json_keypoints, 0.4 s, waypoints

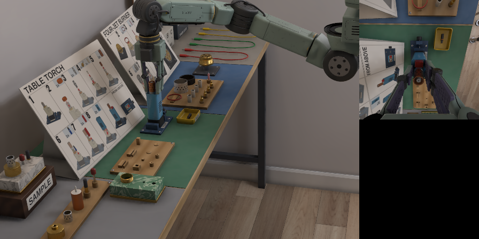R 770 283 143, 1 1 -100, -100 -7 -1, 28. Base. Camera 14 1856 877, 35 -82 -44, -93 -37 -6
{"arm": {"points": [769.6, 282.3, 263.3, 794.1, 284.9, 143.4, 746.3, 281.3, 143.2]}, "base": [0.0, 0.0, 0.000]}

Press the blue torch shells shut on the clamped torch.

{"arm": {"points": [770.8, 283.6, 242.9, 794.3, 285.5, 122.8, 747.1, 282.1, 122.9]}, "base": [-0.1, 0.0, 0.000]}
